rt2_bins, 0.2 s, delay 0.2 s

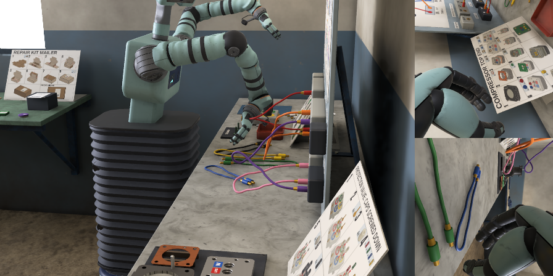R 375 -205 78, -63 -22 -74, 20 -97 12, 27, tips 13 19 104, 18 59 105, 3 59 105. L 474 461 387, 58 21 -79, -34 94 0, 27, tips 13 -19 104, 18 -59 105, 3 -59 105. Base. Camera 656 -2154 659, -18 94 -28, 98 19 -2

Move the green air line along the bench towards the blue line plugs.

0 127 127 124 128 128 127 167 128 128 128 128 128 128 128 128 128 128 128 128 128 128 128 169 128 128 128 128 128 128 128 128 128 128 128 128
